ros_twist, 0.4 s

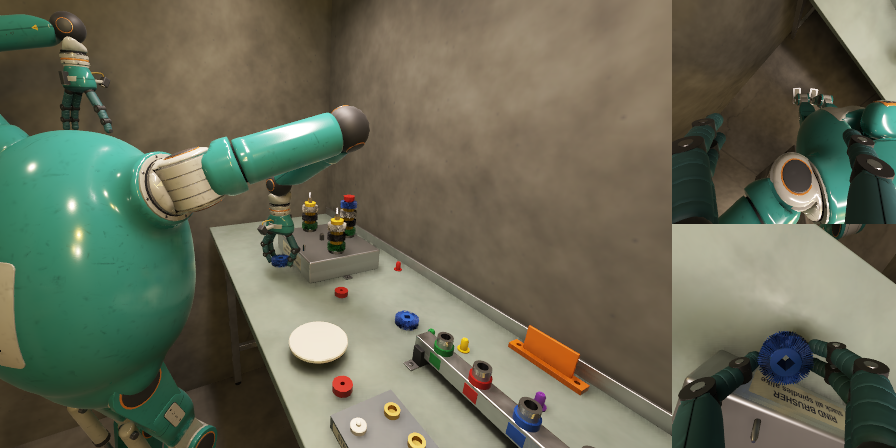R 347 -233 58, 1 0 -100, 17 99 0, 50, tips 0 -33 145, 12 34 146, -12 34 146. L 189 266 427, 0 0 -100, 0 -100 0, 126, tips 0 75 145, 12 -74 147, -12 -74 147. Base. Camera -442 -690 489, 89 32 -33, 35 -94 3

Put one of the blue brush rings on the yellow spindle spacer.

right_twist: {linear: {x: 0.129, y: 0.008, z: 0.204}, angular: {x: 0.01, y: 0.00, z: 0.21}}
right_gripper: {position: 0.035}
right_thumb: {thumb_x: 0.000, thumb_y: -0.003, thumb_z: 0.000}
right_index: {index_x: 0.000, index_y: 0.003, index_z: 0.003}
right_middle: {middle_x: 0.000, middle_y: 0.003, middle_z: 0.003}
left_twist: {linear: {x: 0.000, y: 0.000, z: 0.000}, angular: {x: 0.00, y: 0.00, z: 0.00}}
left_gripper: {position: 0.126}
left_thumb: {thumb_x: 0.000, thumb_y: 0.000, thumb_z: 0.000}
left_index: {index_x: 0.000, index_y: 0.000, index_z: 0.000}
left_middle: {middle_x: 0.000, middle_y: 0.000, middle_z: 0.000}
cmd_vel: {linear: {x: 0.000, y: 0.000}, angular: {z: 0.000}}
